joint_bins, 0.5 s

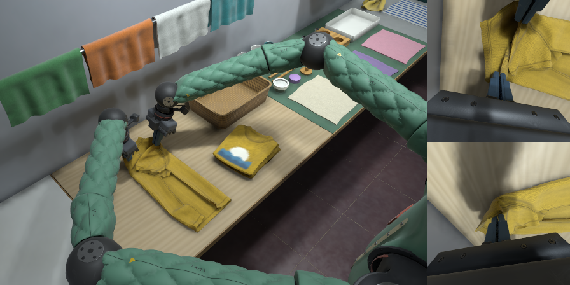R joints 98 14 -114 71 -71 55 -38, 948 83 65, 11 26 -96, -99 2 -11, 2. L joints 86 37 -93 78 91 -72 -49, 960 203 65, 11 -17 -98, -99 -2 -11, 3. Torso joints 613. Base. Camera 144 620 1027, 48 -51 -71, -71 -70 2

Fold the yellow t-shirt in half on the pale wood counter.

147 137 116 166 101 107 169 12 133 146 129 167 106 138 155 13 132 128 128 128
